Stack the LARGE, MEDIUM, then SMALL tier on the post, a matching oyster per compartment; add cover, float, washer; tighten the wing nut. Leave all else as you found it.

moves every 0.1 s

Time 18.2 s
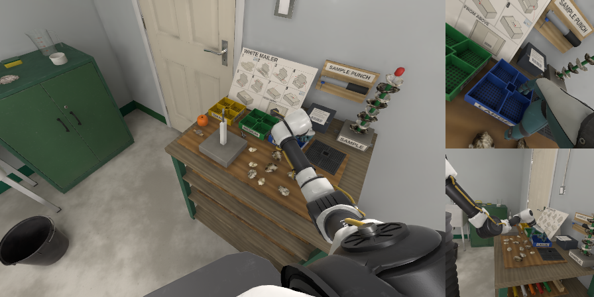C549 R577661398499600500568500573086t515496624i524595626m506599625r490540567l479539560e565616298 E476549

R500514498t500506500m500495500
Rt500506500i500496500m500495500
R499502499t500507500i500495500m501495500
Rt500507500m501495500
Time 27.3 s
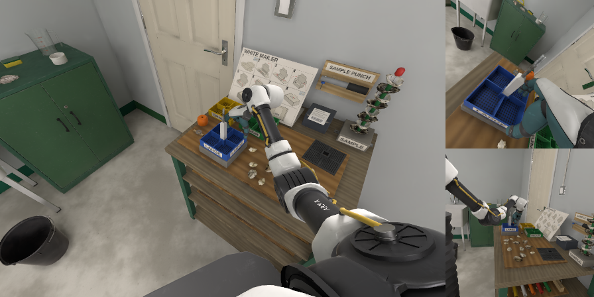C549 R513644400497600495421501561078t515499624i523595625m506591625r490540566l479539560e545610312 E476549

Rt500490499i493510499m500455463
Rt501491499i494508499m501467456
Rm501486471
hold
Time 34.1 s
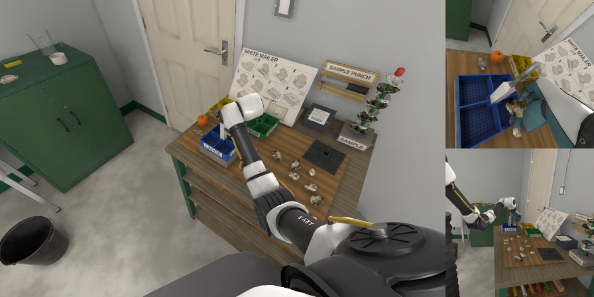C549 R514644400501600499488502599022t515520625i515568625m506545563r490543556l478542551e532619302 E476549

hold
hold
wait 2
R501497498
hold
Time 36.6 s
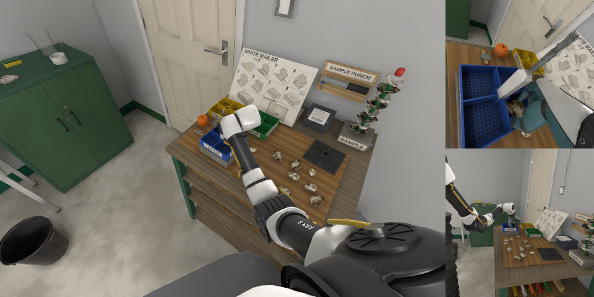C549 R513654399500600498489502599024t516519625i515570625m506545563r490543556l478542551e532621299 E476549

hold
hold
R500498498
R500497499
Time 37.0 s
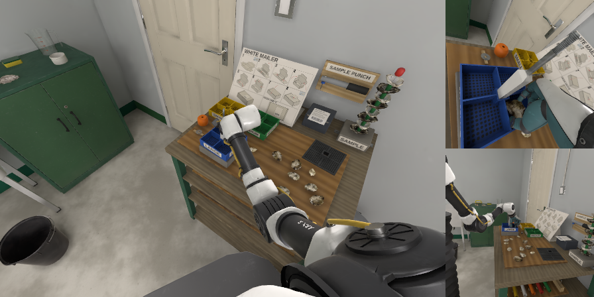C549 R513654399500600498489502599025t517518625i515571625m506545563r490543556l478542551e532621299 E476549

R500491499t498498500
R500483499t498497500
R501475499
R502473499t499500500i500502500m500500501r500500501l500500501
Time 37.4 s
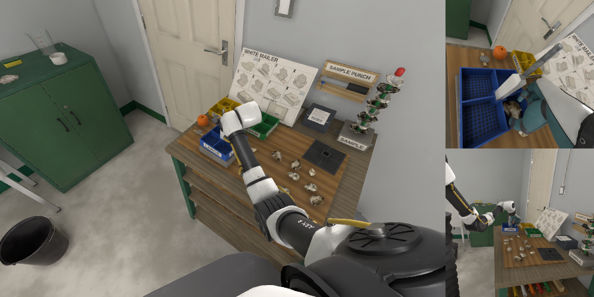C549 R513650399500600498489502599027t515516625i515571625m506545563r490543556l478542551e533621300 E476549

R502478499t500502500m500499503r500498502l500499502
Rt500503500m500499507r500499504
Rt500503500i500501500m500498507r500499503l501498505
Rm500500506r500499506l501499503
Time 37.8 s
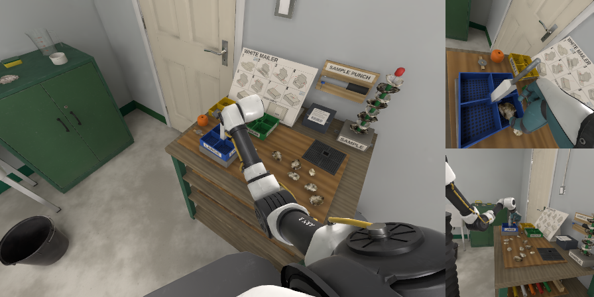C549 R514645399500600498489502599025t515518625i515573625m506543569r490542559l478541554e533620301 E476549

Rm500500505r500499505
Rm500500502r500499505l501499503
Rm500500502r500500502
Rr500500502
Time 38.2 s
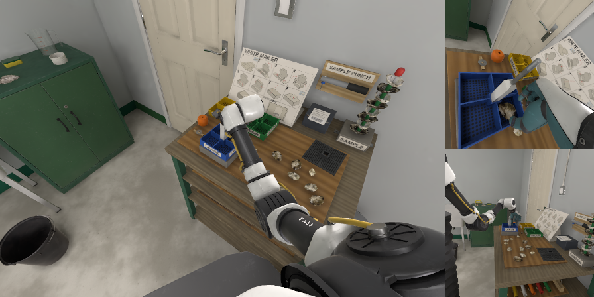C549 R514645399500600498489502599024t515519625i515574625m506543573r490540565l479539558e533620301 E476549

Rl500500502
R501498499500501500500t500495500i500506500
R512496497501508500500t500483500i500518500
R525495495501517500500
R533495493502526500500
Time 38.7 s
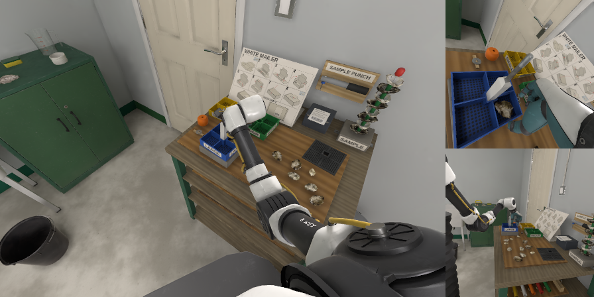C549 R517644399500600499495501600039t515510625i515585626m506543574r490540566l479539559e535620300 E476549

R534496493503532500500
R532498492503535499500
R530499492502536498500
R527501492501536498500
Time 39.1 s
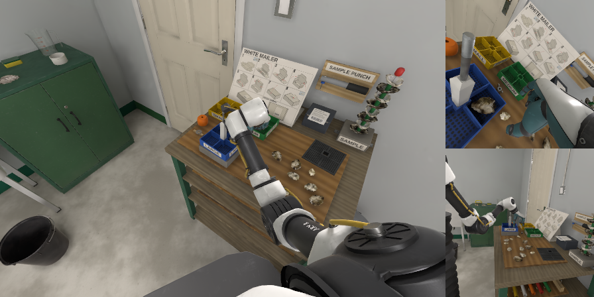C549 R531644396501600502541498591050t515502625i515591625m506543574r490540566l479539559e537622298 E476549

R526503492501536499500
R526504491500536500500
R525505490500535500500
R526506490499536500500
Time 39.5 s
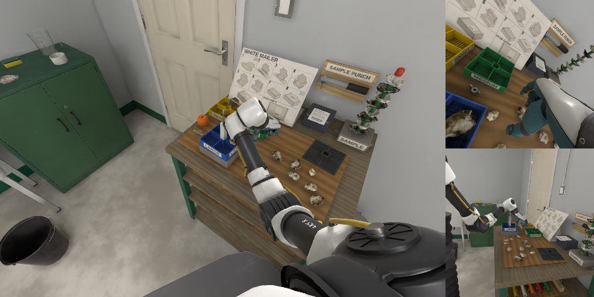C549 R541646393502600502578497563050t515502625i515591625m506543574r490540566l479539559e536620300 E476549

R526508489499536501500
R527510488499536502500
R528513486499535503500
R528514485499531502500
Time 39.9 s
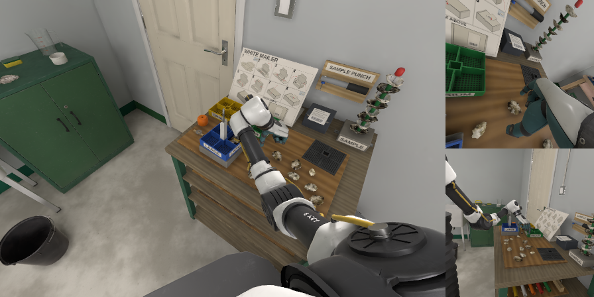C549 R550650390500600500597500526050t515502625i515591625m506543574r490540566l479539559e538617305 E476549

R526514485500525501500
R517509489500515501500
hold
hold
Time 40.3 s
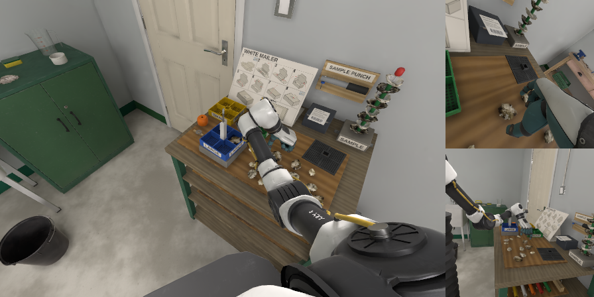C549 R558655385498600500600502497050t515502625i515591625m506543574r490540566l479539559e541616306 E476549

hold
hold
hold
hold
R499503500500498500500t500503500i500495500
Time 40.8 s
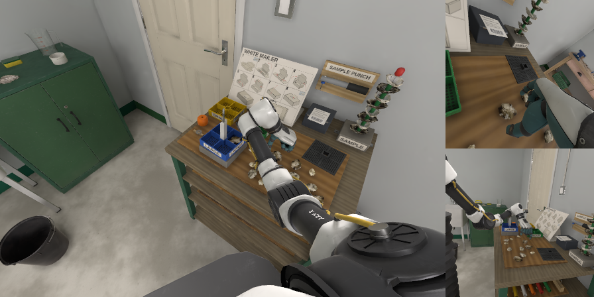C549 R559655385498600500600502497050t515502625i515591625m506543574r490540566l479539559e541616306 E476549

R498507501500495500500
R498512502500491500500t500503500i500495500
R498514502500490500500t500503500i500495500
R499516500500492500500t500503500i500495500
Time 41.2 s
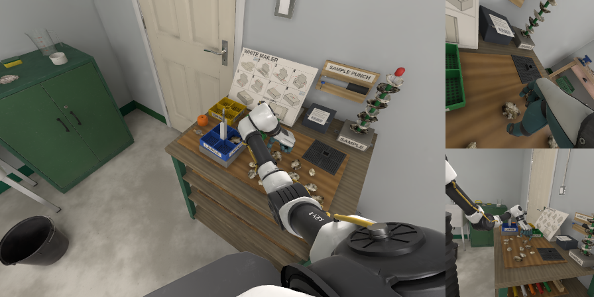C549 R558659387498600500600502507044t515505625i515585625m506543574r490540566l479539559e541617304 E476549

R499516499t500503500i500495500
R499512499t500503500i500495500
R499508499t500503500i500495500
R499503499t500503500i500495500
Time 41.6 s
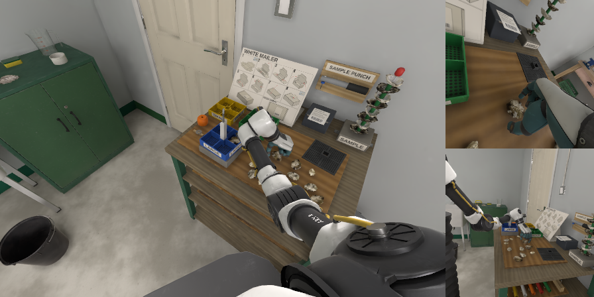C549 R558664387498600499599502510038t515508625i515580625m506543574r490540566l479539559e541618303 E476549

Rt500503500i500495500
Rt500503500i500495500
Rt500503500i500495500
Rt500504500i500495500
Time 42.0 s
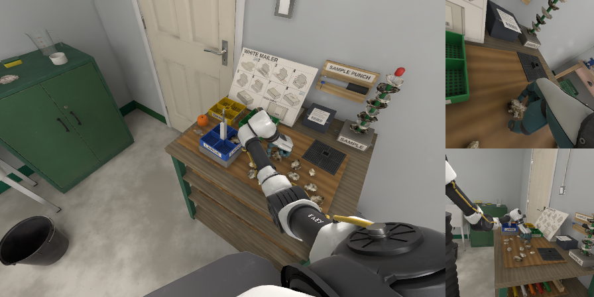C549 R558665387498600500599502510031t515512625i515573625m506543574r490540566l479539559e541618303 E476549

Rt500505500i500495500
Rt500505500i500495500
Rt500505500i500495500
Rt500503499i500497499
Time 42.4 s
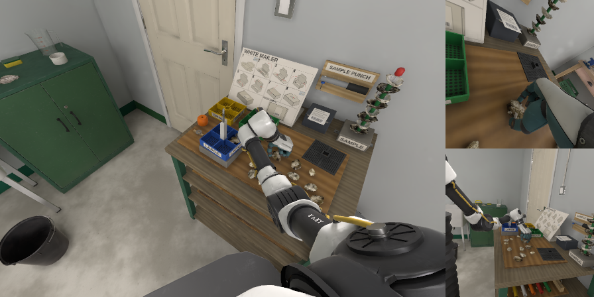C549 R558665387498600500599502510025t515516625i515569626m506543574r490540566l479539559e541618303 E476549

Rt501507499i501493498m500500499r500500499l500500499
Rt500511498i501489497m500500497r500500497l501500497
hold
Rt500512499i501489498m500500497r500500497
